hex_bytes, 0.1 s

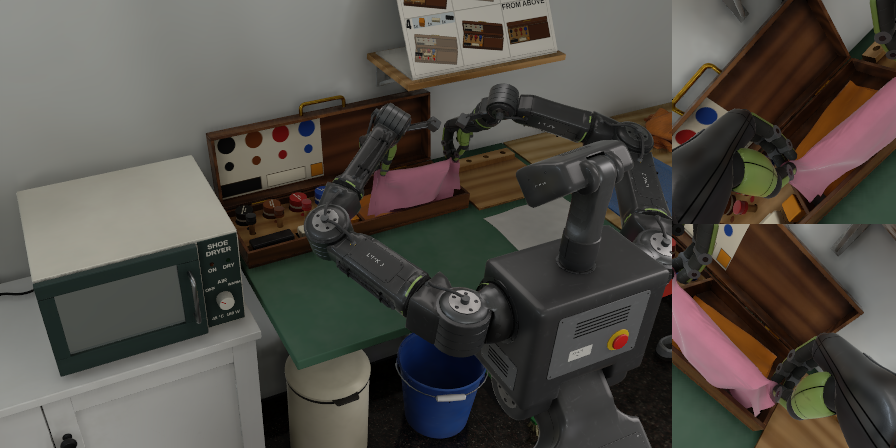R 291 892 1594, -3 100 6, -58 -6 81, 0, tips 16 45 122, 23 58 126, 6 51 123, -10 43 56, -22 42 51. L 107 892 1528, -2 100 7, 20 7 -98, 0, tips 16 -42 123, 24 -57 125, 6 -55 124, -10 -43 56, -22 -42 51. Base. Camera 1056, 0 57 82, 100 0 0

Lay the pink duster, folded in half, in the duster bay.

7F98318307ED7FC801FFF8008008008008008008008008008008008008008008007F57CF831800800800FFF800800800800800800800800800800800800800800800800800800
